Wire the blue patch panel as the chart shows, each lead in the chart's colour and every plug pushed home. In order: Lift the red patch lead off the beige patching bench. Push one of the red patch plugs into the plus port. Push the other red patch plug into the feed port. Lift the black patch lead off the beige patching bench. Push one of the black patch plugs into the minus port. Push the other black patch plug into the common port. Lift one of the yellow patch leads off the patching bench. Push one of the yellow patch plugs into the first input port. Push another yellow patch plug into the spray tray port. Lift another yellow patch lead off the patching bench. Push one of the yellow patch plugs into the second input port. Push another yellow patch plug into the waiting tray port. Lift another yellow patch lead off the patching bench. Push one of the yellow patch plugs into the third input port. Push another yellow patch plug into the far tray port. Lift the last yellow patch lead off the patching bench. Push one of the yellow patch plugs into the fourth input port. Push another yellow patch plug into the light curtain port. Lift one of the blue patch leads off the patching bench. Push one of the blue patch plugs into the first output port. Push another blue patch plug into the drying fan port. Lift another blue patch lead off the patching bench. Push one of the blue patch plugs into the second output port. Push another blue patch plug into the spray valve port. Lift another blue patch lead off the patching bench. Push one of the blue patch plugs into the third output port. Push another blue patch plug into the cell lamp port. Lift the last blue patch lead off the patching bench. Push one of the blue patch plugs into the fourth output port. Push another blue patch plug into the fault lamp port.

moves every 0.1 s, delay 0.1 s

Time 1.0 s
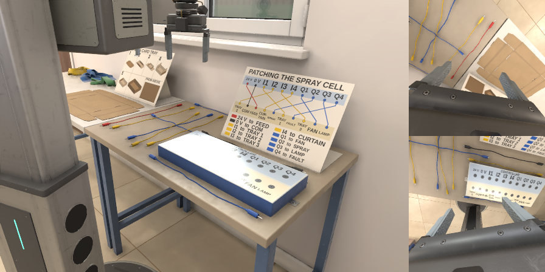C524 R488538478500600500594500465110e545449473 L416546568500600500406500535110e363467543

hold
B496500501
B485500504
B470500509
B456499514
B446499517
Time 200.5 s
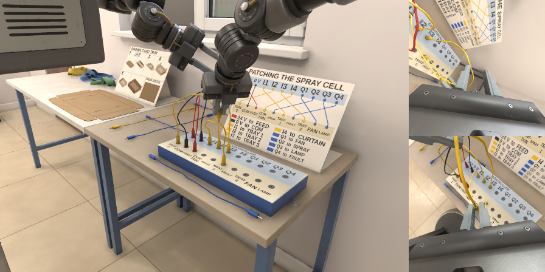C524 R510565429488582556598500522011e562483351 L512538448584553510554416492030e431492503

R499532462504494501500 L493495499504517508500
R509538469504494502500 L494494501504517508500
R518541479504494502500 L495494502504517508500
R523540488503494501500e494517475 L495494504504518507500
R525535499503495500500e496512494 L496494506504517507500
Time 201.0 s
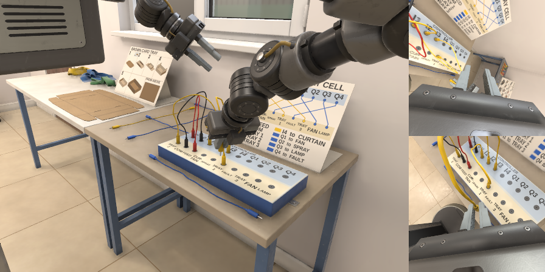C524 R513583414480578559595501531011e560498328 L509536448576564490559426468030e424484509

R526528508502497500500 L496493507504516507500
R526521516 L497494506504515507500
R526516520 L498495504503512505500
R522511521500500500500 L498497502502508504500
R519508519 L498498502501505502500
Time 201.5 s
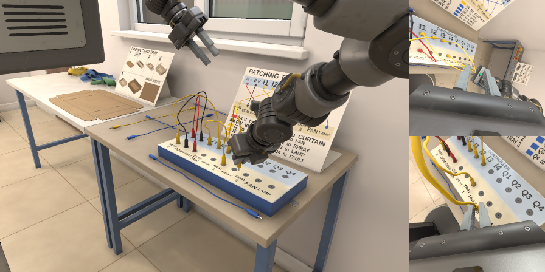C524 R527595420477577560594500535011e559503330 L507533451565573477556434449030e420477512

R514505515 L499499501501503501500
R509504509
R504502504
hold
hold
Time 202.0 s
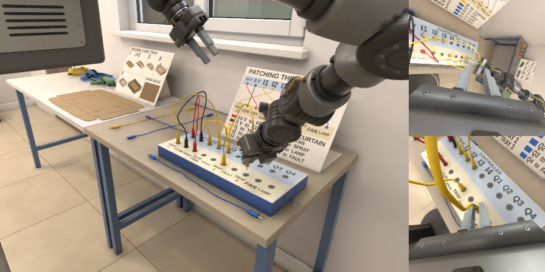C524 R532598425477577560594500535011e558505336 L507532451563574476555436446030e420476512

hold
hold
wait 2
R500501500
R500503500
R499505500
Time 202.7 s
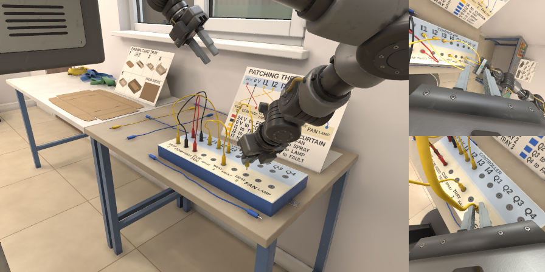C524 R532598425477577560594500535011e558505336 L507532451563574476555436446030e420476512

R499507500
R499509500
R499510500
R500510500e499504506
R500510500
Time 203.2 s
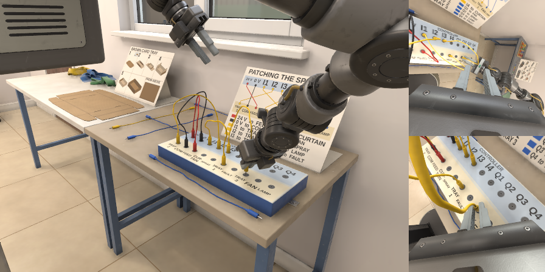C524 R531602425477577560594500535011e557507337 L507533451563574476555436446030e420476512

R500510500
R500509500
R500509500
R500508500
R500506500 L501500501
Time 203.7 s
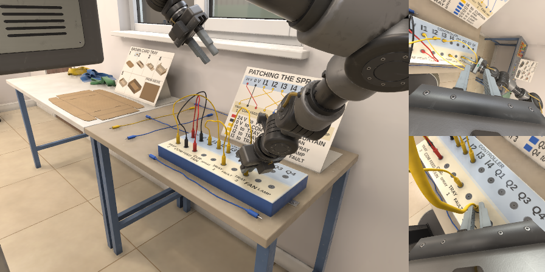C524 R531605425477576561594500535011e557509338 L507532451563574476555436446030e420476512

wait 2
R500503500
R500502500499500500515
hold
R500501500
hold
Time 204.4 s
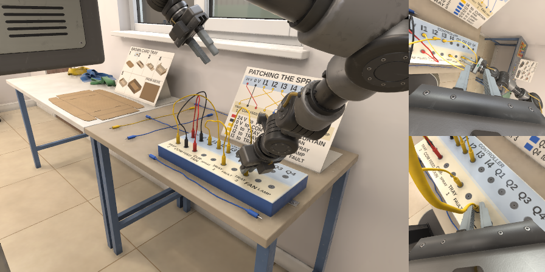C524 R532605425477577560594500535020e557509338 L507532451563574476555436446030e420476512

hold
hold
hold
R501497497 L496502505500500501500
R502492494 L491503512
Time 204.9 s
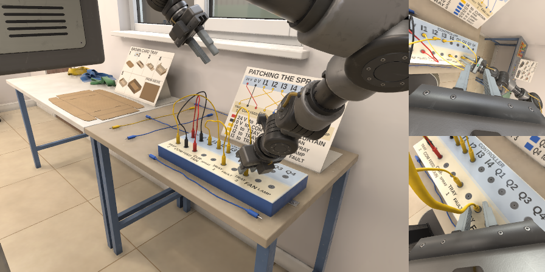C524 R531605425477577560594500535026e557509338 L507532451563574476555436446030e420475512

R504484488 L482505522502500502500
R506476483 L475506530503500503500e472495512
R509467477 L468508538503500504500e464494515
R509461473500499500500 L464510544504500505500
R509454473500497500500 L462511547504500505500
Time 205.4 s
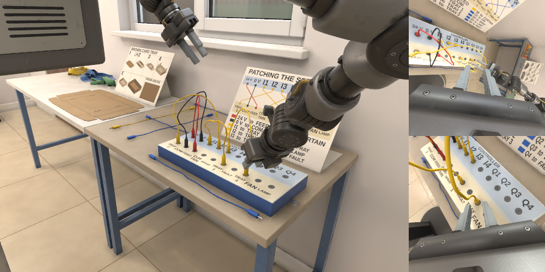C524 R534596418477577560594500535026e559502329 L497535463560577478558440445030e408474517

R507451477500495500500 L462511547504500505500
R506447483500493500500 L462511547504500505500
R505446489500491500500e500466481 L462511547504500506500
R505446497500489500500 L462511548504500506500
R506449507499488501500 L463510548504500505500e462496502
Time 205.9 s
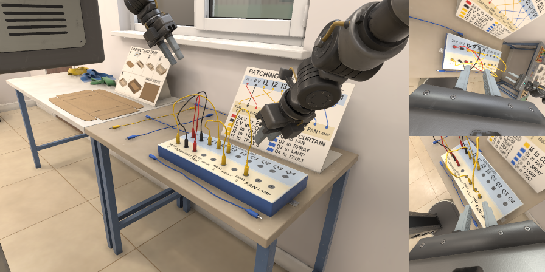C524 R538571408473577558590499543026e559485313 L478541487552584484562449441030e385475522

R510455520499487501500 L463511548504500505500e464495501
R513463531500487500500 L462511548504500505500
R516475541500487500500 L462511548504500506500
R517486548500487500500 L462512548504500506500
R516497551500488500500e504491565 L463513547504500506500
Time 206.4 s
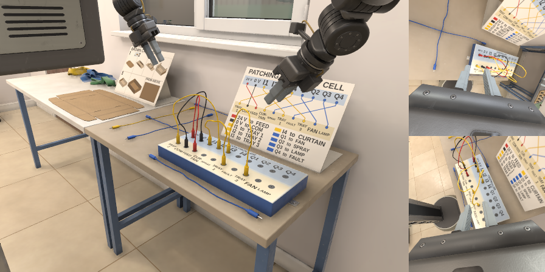C524 R543550418461577551579500562026e562474324 L458546511545589489566459437030e367473523

R513507549500488500500e499497567 L463515546504501506500
R508520542500488500500 L463518545505501506500
R502532534500489500503 L464523543504501507500
R494542526500491500500 L467529540504501509500
R488547519500492499506 L470535536504501510500e509505502
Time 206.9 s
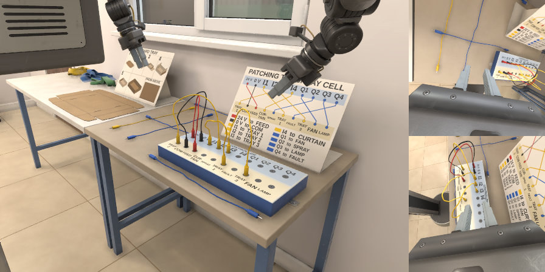C524 R548558442449576540562500578029e560478361 L438556537534594495569472434030e359475522

R484546514500495499500 L474543530504502511500
R483537512500497500500 L478548524503502512500
R485527508500499500500 L483554518502503513500
R490517507 L488555513502503513504
R496508503 L492552507502503511500
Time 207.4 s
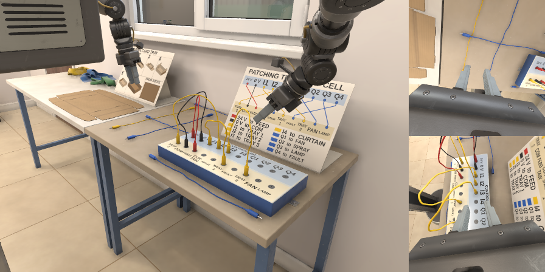C524 R541577449447577536556501583034e556489371 L426580550514599498570489430030e372484523

R498503501500500500505 L495544503502502510500
L498532500501502507500
L499521500501501505500
L500511500
R500499500500500500505
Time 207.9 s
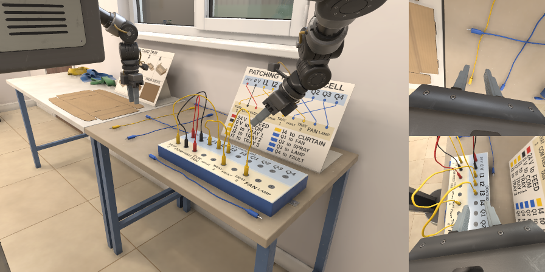C524 R540578450447577536556500583034e555490372 L424597552501600499569499427034e383492521

R500499500500500500505
R500500500500500500497 L500499499500500500503
R500500499
hold
L500500500500500500495
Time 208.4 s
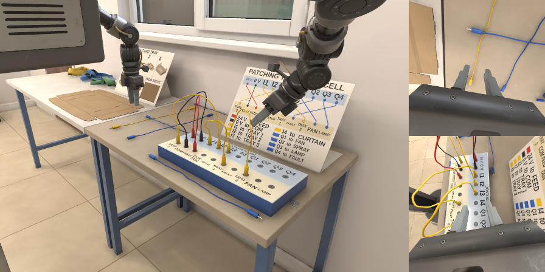C524 R540578449447577536556500583038e555490372 L424598551500600500569500427036e384493521

hold
hold
L501504501
L501510501500499500500
L502519502500498500500
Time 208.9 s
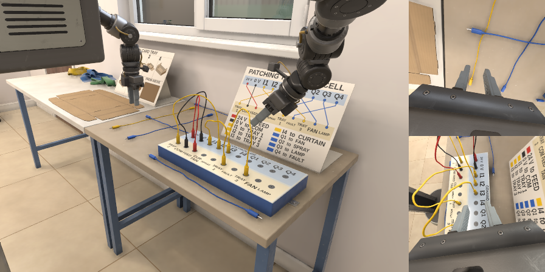C524 R540578449447577536556500583036e555490372 L424598552500600500569500427031e384493521

L503526503500496500496
L504531504500496500500
L505531504500496500500
R500500500 L504529503501497500500
L503523502
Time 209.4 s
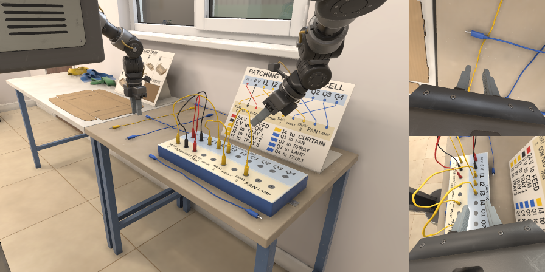C524 R540578449447577536556500583036e555490372 L426613553500600499573500432027e395507515

L501517502
L501512501500500499503
L500509501
L500505500500499500496
hold
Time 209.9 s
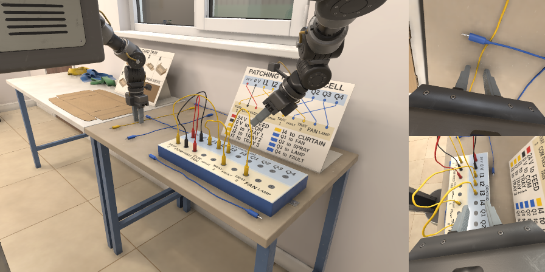C524 R540578449447577536556500583036e555490372 L427620554501600499574499433030e399512512

L499502500
hold
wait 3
L500502500500500500474
hold
hold
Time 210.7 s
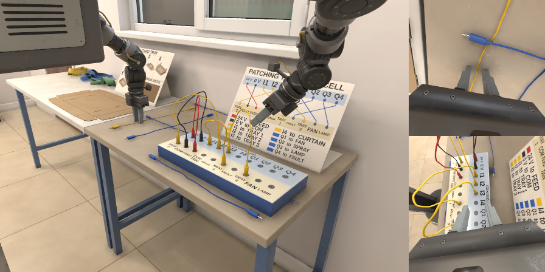C524 R540578449447577536556500583036e555490372 L427620554500600500574500433026e400513512

hold
hold
hold
hold
hold
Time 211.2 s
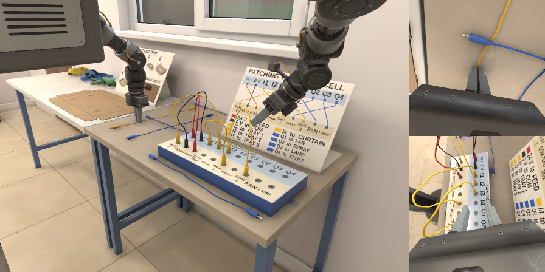C524 R540578449447577536556500583036e555490372 L427620554500600500574500433002e400513512

L500498499
L500493499
L500481501
L500469501500500499500
L500457500500500498500
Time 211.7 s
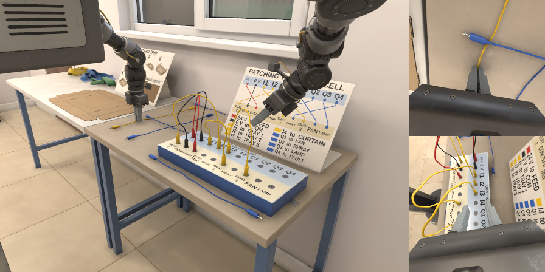C524 R540578450447577536556501583036e555490372 L427615554500600500574500433002e395506516

L501449499500500496500
L502444500500499493500
L503442500499499490500e458461511
L505444499499498488500e459464507
L506447499499498487500e460472503
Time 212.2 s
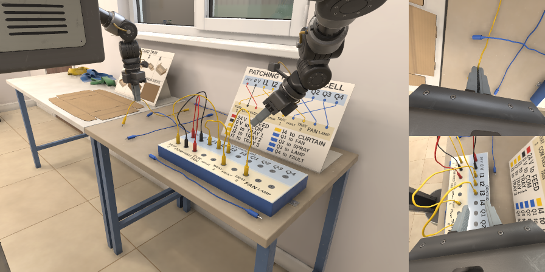C524 R540578449447577536556501583036e555490372 L428589554511599501575492434002e375487522

L508451498499499488500e466479500
L508454498500499490500e473483500
L509456498500499492500e480481499
L509458498500499492500
L510458498499499493500
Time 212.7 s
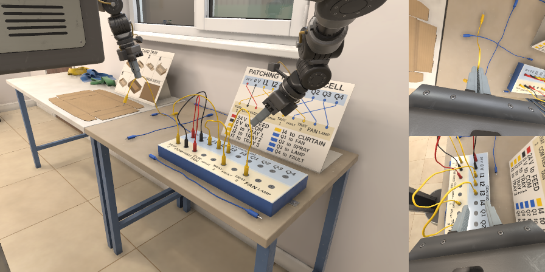C524 R540578449447577536556501583036e555490372 L431567553528596502574480436002e362479522

L510458498500499493500
L510458498500499494500
L509458498500499494500
L510458498499500494500
L510459497500500493500
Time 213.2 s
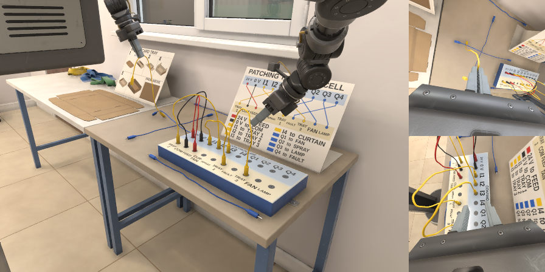C524 R540578449447577536556500583036e555490372 L437543552540592502572470437002e356470521

L511459497500499493500
L511458496500499494500
L514459495499500494500
L516461494499500494500e504485499
L520462492499501495500e506483499
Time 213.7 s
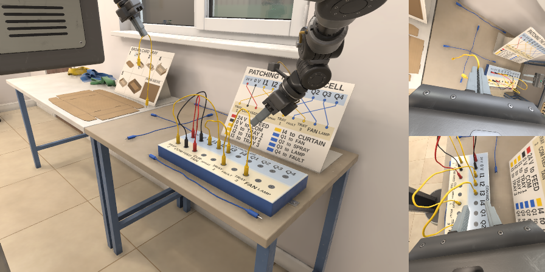C524 R540578449447577536556500583036e555490372 L442524551549587502569463438002e354465520

L524462490499501495500
L528465488498502495500
L532467486497502496500
L535472483497503497500
L538476481496503497500
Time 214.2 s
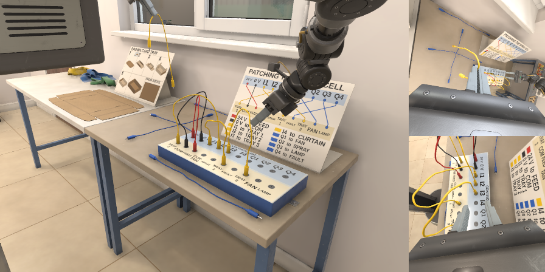C524 R540578449447577536556500583036e555490372 L454506545556583498564455438002e361458520

L540480480496504498500
L541482479496504498500
L542484479497504499500
L541487478496504499500
L542489477496505499500
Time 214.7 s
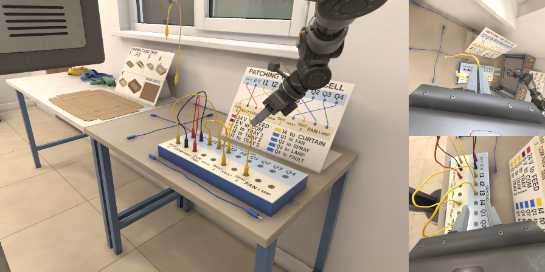C524 R540578449447577536556500583036e555490372 L475496535559580489558449437002e378452520

L541491475496505499500
L540492474496505499500
L539494472496504499500
L537498469496504500500
L535502467496505500500
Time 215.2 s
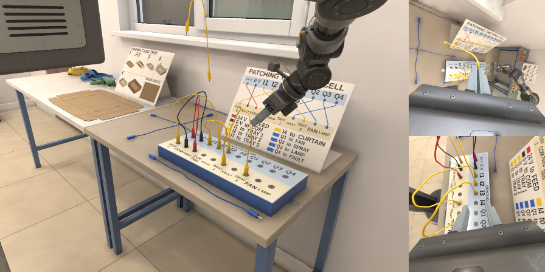C524 R540578449447577536556500583036e555490372 L496491523558578478552444436002e398449516

L533506464495505499500
L530509463495505499500
L527510462496505499500e524506492
L526512461496505499500
L526513460496504499500
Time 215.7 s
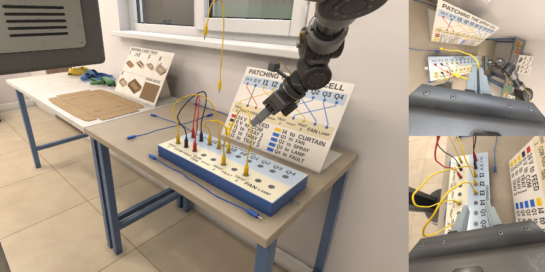C524 R540578449447577536556501583036e555490372 L512494505556576467547439436002e413451511

L526515460496504499500
L526516462496504500500
L526517463496505500500
L526518464496505499500
L524519464496504499500
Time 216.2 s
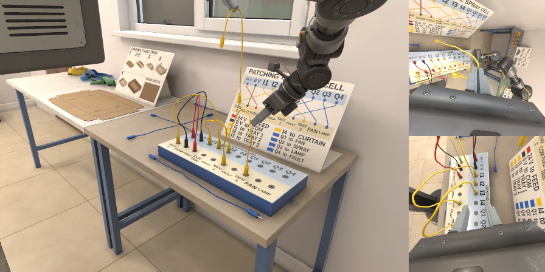C524 R540578449447577536556501583036e555490372 L525502485553573458541434437002e426458506

L520518467496503499500
L514518469497503499500
L507514473498502499500
L500512475498502500500
L495508478
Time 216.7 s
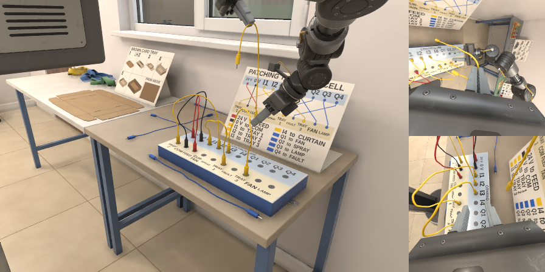C524 R540578449447577536556501583036e555490372 L535512467551570450537430439002e436467500

L492507479
L490506480
L488506481
L487505481
L487505482
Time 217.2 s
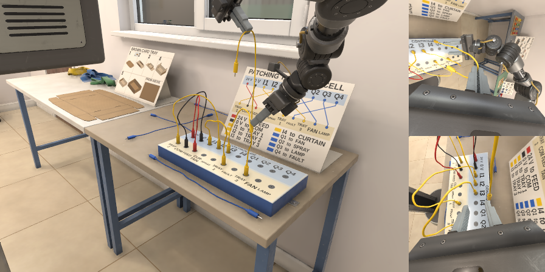C524 R540578449447577536556500583036e555490372 L531515457551570449536429439002e434471502

L489505482
L491503485
L493502489
L495502494
L498501497
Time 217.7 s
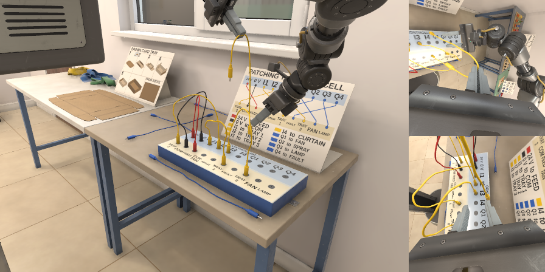C524 R540578449447577536556500583036e555490372 L526517449551570449536429439002e432474504

L499500499
hold
hold
hold
hold
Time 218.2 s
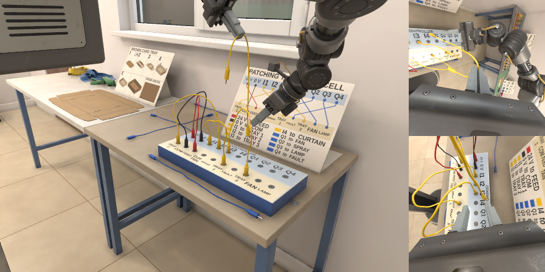C524 R540578449447577536556500583036e555490372 L525517449551570449536429439002e431474504

hold
hold
hold
hold
hold
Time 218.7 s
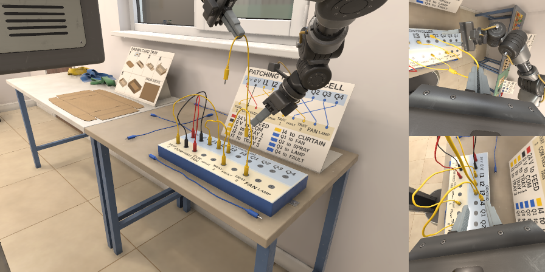C524 R540578449447577536556500583036e555490372 L525517449551570449536429439002e431474504

hold
hold
hold
hold
hold
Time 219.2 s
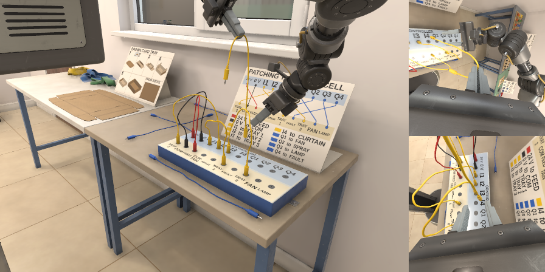C524 R540578449447577536556500583036e555490372 L525517449551570449536429439002e431474504

hold
hold
hold
hold
hold
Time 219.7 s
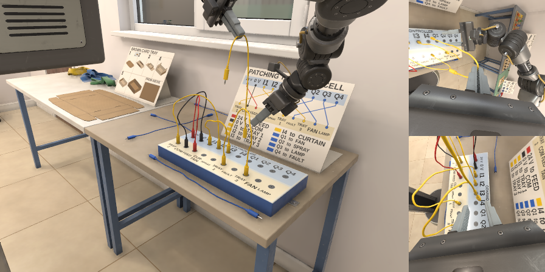C524 R540578449447577536556500583036e555490372 L525517449551570449536429439002e431474504

hold
hold
hold
R498502501501500500500
R497505503502500500500
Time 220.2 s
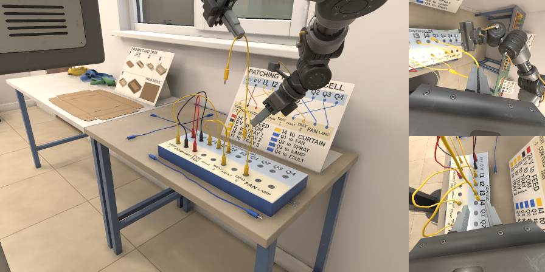C524 R540578450447577536556500583036e555490372 L525517449551570449536429439002e431474504

R495510505503500499500
R493513508503500499500
R490516509
R489518509502500500500
R489516509
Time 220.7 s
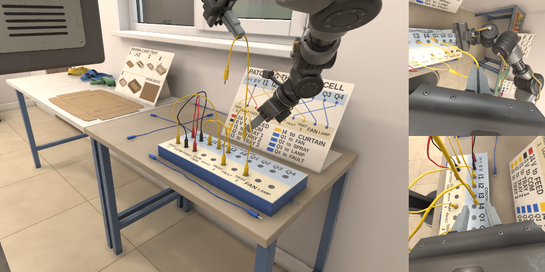C524 R537584453447576539556497583036e554495373 L525517449551570449536429439002e431474504

R491514507
R494509505
R495506503
R498502502
hold
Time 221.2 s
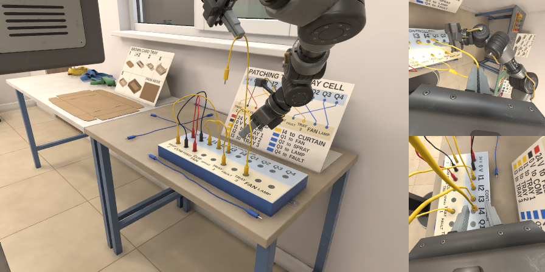C524 R533590456447575540556496583036e551500376 L525517449551570449536429439002e431474504

hold
hold
R500500500500500500464
hold
hold
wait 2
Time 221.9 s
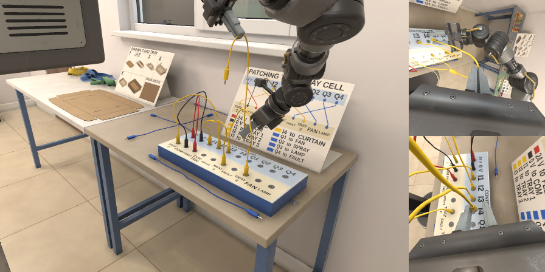C524 R533590456447575540556496583018e551500377 L525517449551570449536429439002e431474504

hold
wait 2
R498501498499500500500 L498503499
R495503496 L496507499
R493507494498500500500 L493513498
R492511494497500500500 L490517498
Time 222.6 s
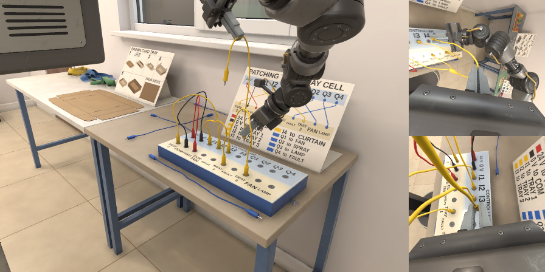C524 R532591455447576539556497583010e551501376 L524519449551570449536429439002e430476505

R492515494497500500500 L487522497
R493517495497500500500 L485525497
R496518496 L485527497
R498517499 L485526496e490517505
R499515499 L486524496e489514505
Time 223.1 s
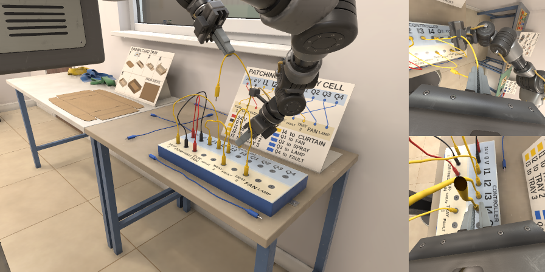C524 R529599452447577535556501583010e548506378 L517531447551570449536429439002e425486508

R500511500 L488520497
R500510499 L492514498
R500509500 L495509499
R500510499 L497505499
R500509499
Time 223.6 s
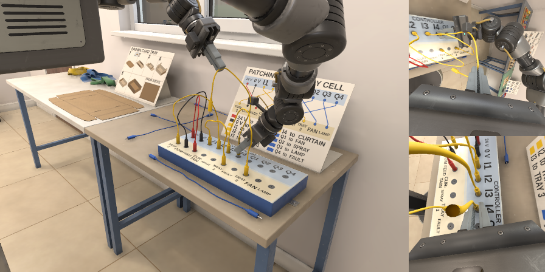C524 R529604452447577536556500583010e547509379 L513539446551570449536429439002e423490509

R500509500
R500509500
hold
hold
hold
